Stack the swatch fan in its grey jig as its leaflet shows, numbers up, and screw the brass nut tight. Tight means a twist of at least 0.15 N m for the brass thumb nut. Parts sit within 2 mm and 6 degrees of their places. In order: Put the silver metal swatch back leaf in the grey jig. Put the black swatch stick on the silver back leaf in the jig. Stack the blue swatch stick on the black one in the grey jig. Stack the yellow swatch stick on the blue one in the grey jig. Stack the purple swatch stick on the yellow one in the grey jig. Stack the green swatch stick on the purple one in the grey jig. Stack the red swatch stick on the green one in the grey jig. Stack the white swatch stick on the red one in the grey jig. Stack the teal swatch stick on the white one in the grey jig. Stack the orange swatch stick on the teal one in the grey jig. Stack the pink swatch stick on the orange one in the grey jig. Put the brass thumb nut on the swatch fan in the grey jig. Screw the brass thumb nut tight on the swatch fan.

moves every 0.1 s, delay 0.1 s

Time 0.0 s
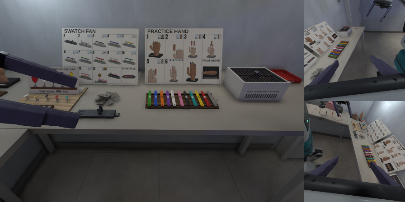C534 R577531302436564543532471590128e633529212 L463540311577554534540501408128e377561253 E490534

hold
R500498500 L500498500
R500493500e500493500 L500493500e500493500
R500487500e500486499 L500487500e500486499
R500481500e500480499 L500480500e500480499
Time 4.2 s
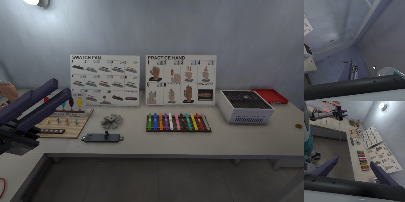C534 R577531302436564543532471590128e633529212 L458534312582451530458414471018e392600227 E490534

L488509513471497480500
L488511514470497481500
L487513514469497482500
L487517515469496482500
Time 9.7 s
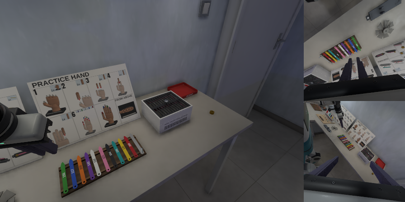C534 R577531302436564543532471590128e633529212 L429587317493591541402500482018e377559254 E490534

L525513514500492500500e515490525
L533518518500490500500e523487533
L540521521500488500500e531488538
L543522523501487500500e539492539
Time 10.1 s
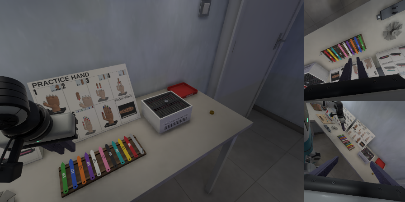C534 R577531302436564543532471590128e633529212 L440593323487591540404500471018e384555264 E490534

L542522522501488500500e542494535
L536519519500489499500e538498527
L529515515500491499500e532502519
L520511511501494499500
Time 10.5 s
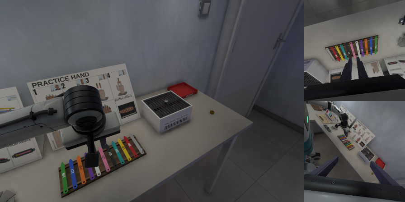C534 R577531302436564543532471590128e633529212 L457602332480591537412499453018e402552279 E490534

L513507507501497499500
L507503503
hold
L501500500500500500500
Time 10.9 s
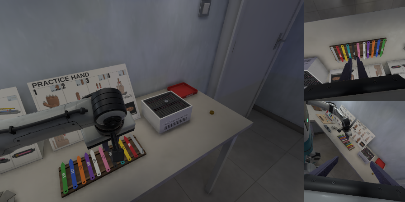C534 R577531302436564543532471590128e633529212 L463606335478591536415500448018e409554283 E490534

hold
hold
hold
E509504
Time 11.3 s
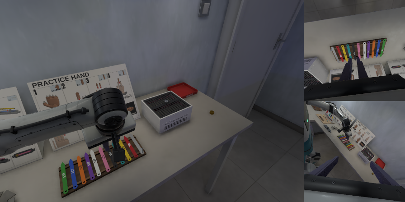C534 R577531302436564543532471590128e633529212 L464606335478591536415500448018e409554283 E490534

E532517
E563533
E587546
E592548
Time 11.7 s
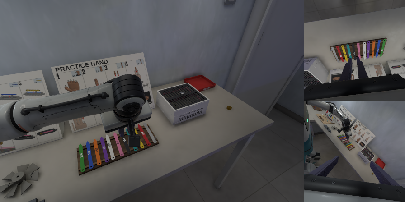C539 R588529290444564553546471584128e629528191 L481604340484591539407500462018e419552298 E499539

E575539
hold
hold
hold
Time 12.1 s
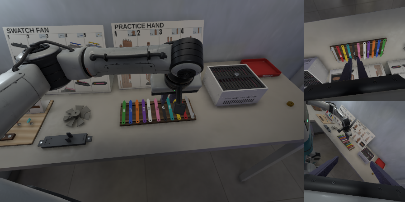C548 R602526262462564567569471566128e612525156 L515601342496591542400500491018e443549320 E516548

hold
hold
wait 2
L504502501
L509505503
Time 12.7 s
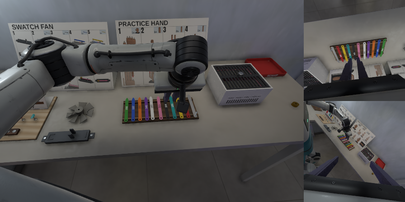C549 R602526261463564568570471566128e611525155 L516601342497591542400500493018e444549321 E517549

L516509506501500500500
L522512508
L530516510502500500500
L535520512
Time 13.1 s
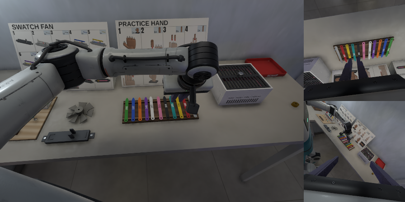C549 R602526261463564568570471566128e611525155 L524605345496590543400500492018e450550320 E517549

L537523512502500500500
L535524511502500499500
L528523509502500499500
L521520508502501499500
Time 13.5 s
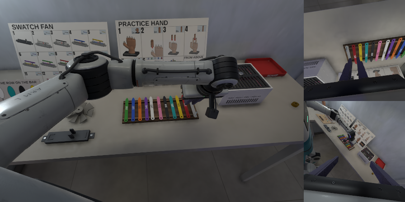C549 R602526261463564568570471566128e611524155 L539616350496589545400499492018e466554316 E517549

L513516505
L507511502
L502506500
L501502500
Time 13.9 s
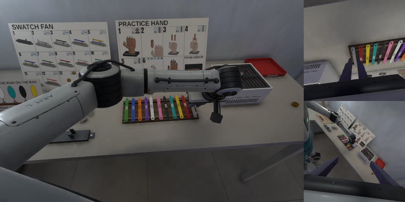C549 R602526261463564568570471566128e611524155 L544622352496589546400500493018e472557312 E517549

Le500497501
hold
hold
hold
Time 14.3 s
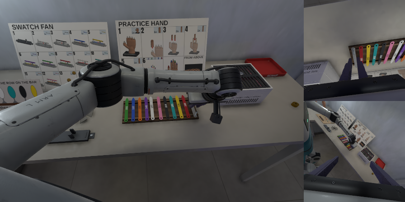C549 R602526261463564568570471566128e611525155 L545622352497589546400500493018e472556312 E517549

hold
L499503499
L498505499
L499506499
L500505499
L500504500
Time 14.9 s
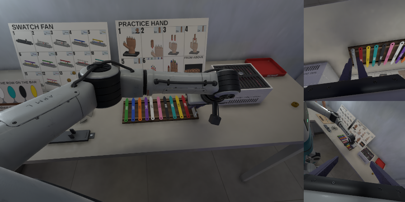C549 R602526261463564568570471566128e611525155 L544624352497589546400500493018e472557312 E517549

L500502500500500500490
L500501500
hold
hold
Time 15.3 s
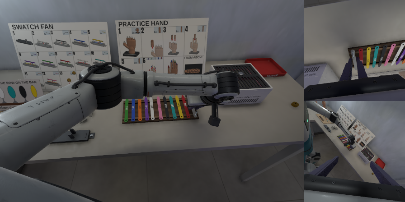C549 R602526261463564568570471566128e611525155 L544625351497589546400500493012e472558312 E517549

L500499500
L500496500
L500492500
L497490500500501500500
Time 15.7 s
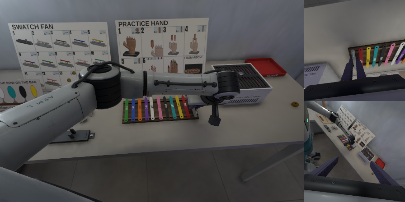C549 R602526261463564568570471566128e611525155 L544624351497589546400500493012e472558312 E517549

L492489500500503500500
L482488500500506500500
L471487500500509500500
L459488499500513500500e445492516
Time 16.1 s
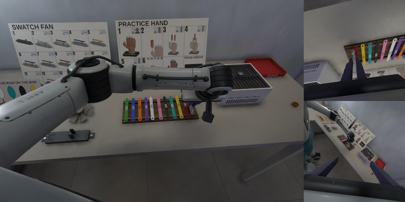C549 R602526261463564568570471566128e610525155 L538619351500588547400501500012e465556315 E517549

L450488497500517501500e433490513
L441489495499520501500e422490506
L435491493499522501500e414489496
L432492491499523501500
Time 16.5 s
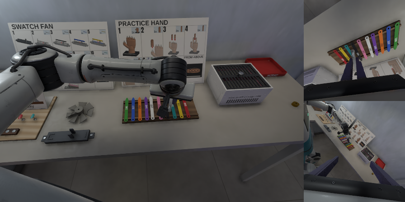C549 R602526261463563568570471566128e611524155 L516613350513588545404500526012e437552320 E517549

L432494489499523501500
L433495487499524501500
L433496484500524500500
L433497482500524500500
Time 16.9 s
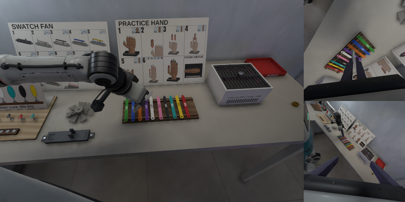C549 R602526261463563568570471566128e611525155 L486610345527588538419500558012e398547309 E517549

L433498481499524501500
L435499479499523501500
L436500478500523500500
L436501476500524500500
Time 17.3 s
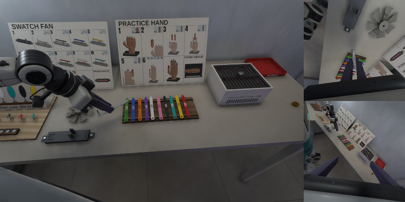C549 R602526261463563568570471566128e611525155 L458609336539589526444500583012e372539280 E517549

L436503474500524500500
L440505474500522501500e491489456
L447506475500520501500e495496466
L457508478500517500500
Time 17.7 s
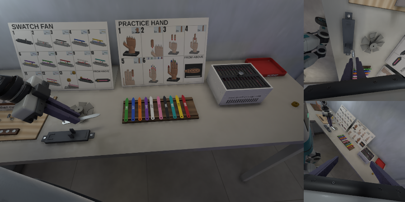C549 R602526261463564568570471566128e611525155 L431611325545588513474500597012e364533256 E517549

L466511482499514500500
L477512488499509501500
L488510493500505501500
L495507497
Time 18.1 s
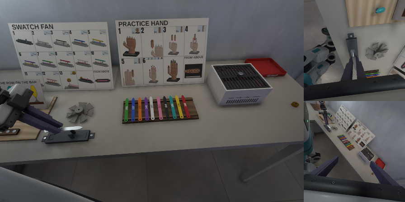C549 R602526261463564568570471566128e611525155 L418615318547588504491500600012e363532248 E517549

hold
hold
L500499500
hold
hold
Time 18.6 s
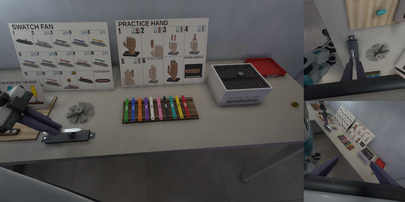C549 R602526261463564568570471566128e611525155 L417616318547588504492500600012e363532248 E517549

hold
L504501501
L508501501
L508503501
L505505501
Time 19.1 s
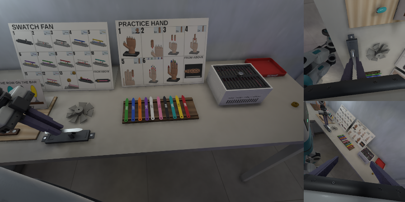C549 R602526261463564568570471566128e611525155 L419617318547588504492500600012e363532249 E517549

L502508500
L500510500
L500512500
L500513500
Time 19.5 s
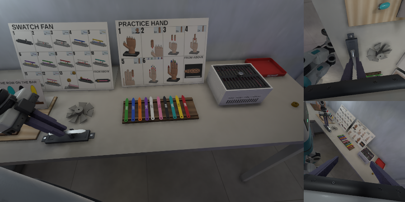C549 R602526261463564568570471566128e611525155 L420620318547588504492500600012e363532251 E517549

L500512500
L500509500
L499505500
L497502500
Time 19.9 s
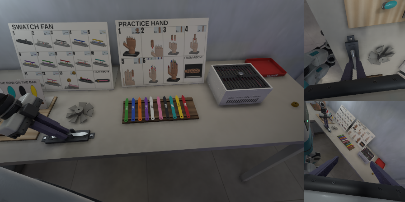C549 R602526261463564568570471566128e611525155 L420625318547588504492500600012e363533253 E517549

L495501499
L494501499
L494500499
L494500499
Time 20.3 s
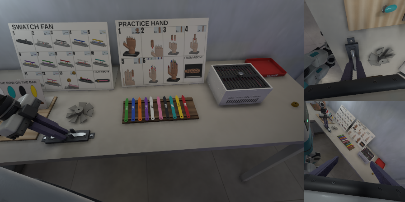C549 R602526261463564568570471566128e611525155 L419626318547588504492500600012e363533252 E517549

hold
L498500500
hold
hold
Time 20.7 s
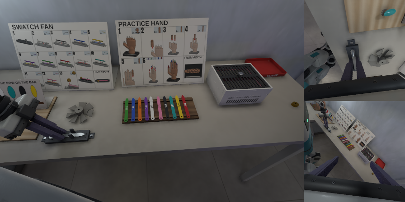C549 R602526261463564568570471566128e611525155 L417625318547588504492500600012e363533252 E517549

L499501500500500501515
L499501500500500501505
hold
hold
hold
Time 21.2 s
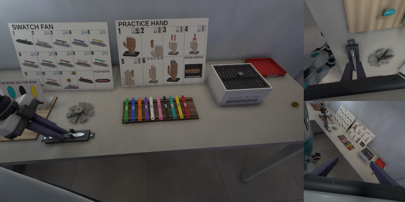C549 R602526261463564568570471566128e611525155 L417626318546588504492500600013e363533252 E517549

hold
L499499499
L499495499
L500489501
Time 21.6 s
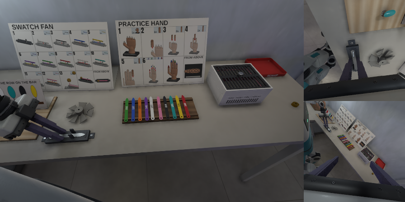C549 R602526261463564568570471566128e611525155 L417625318546589504492500600017e363532252 E517549

L502486501
L504486502500499500500
L511484507500495500500
L519481512500491500500
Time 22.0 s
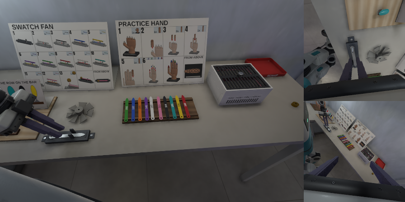C549 R602526261463564568570471566128e611525155 L418619319546589505491500600017e363532250 E517549

L531482517499485500500
L541485522499481500500
L548489525500478500500
L551493526500475500500
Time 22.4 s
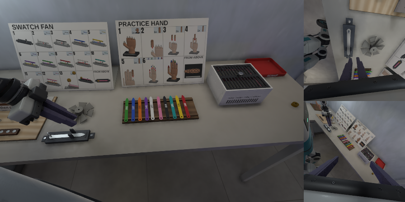C549 R602526261463564568570471566128e611525155 L433612327543589514467500595017e364532255 E517549

L553496524499474500500
L554498523499474499500
L556500522500474500500
L558502520500473500500e540518567
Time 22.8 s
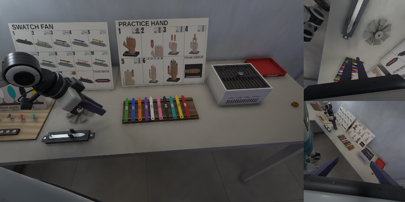C549 R602526261463564568570471566128e611525155 L456611337534590528435501576017e369538274 E517549

L559503519500471500500
L559505518500471500500
L560507515500472500500
L561508512500473500500
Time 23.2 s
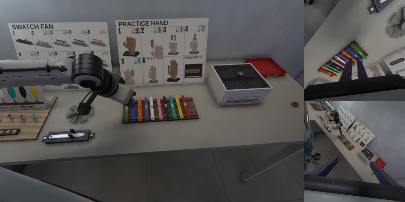C549 R602526261463564568570471566128e611525155 L482613345519590539410500543017e391546303 E517549

L558509509500474500500e580514534
L552510506500476500500e575510522
L544511504500481500500
L535511502500485499500
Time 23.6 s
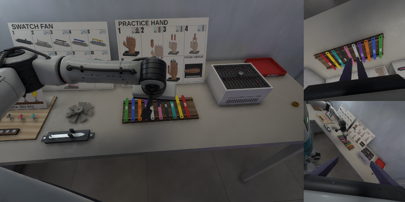C549 R602526261463564568570471566128e611524155 L506616349502590543400500506017e425552319 E517549

L524510501500489499500
L515509501500494500500
L508507500500498500500
hold
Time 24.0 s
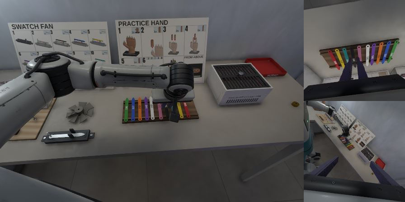C549 R602526261463564568570471566128e611524155 L515621349496590543400499492017e442556319 E517549

L500501500500500499500
L500500500
hold
hold
hold
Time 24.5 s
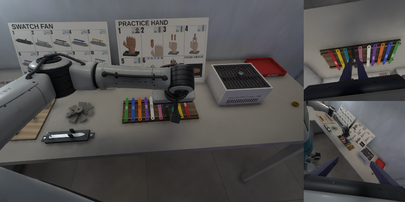C549 R602526261463564568570471566128e611525155 L515621349497590543400500492017e443557319 E517549

L500504501
L500507501
L500508500
L500506500
L500504500
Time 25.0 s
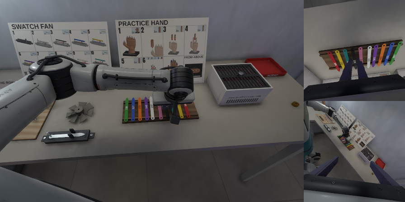C549 R602526261463564568570471566128e611525155 L515623349497590543400500492017e443558319 E517549

L500502500500500500492
hold
hold
hold
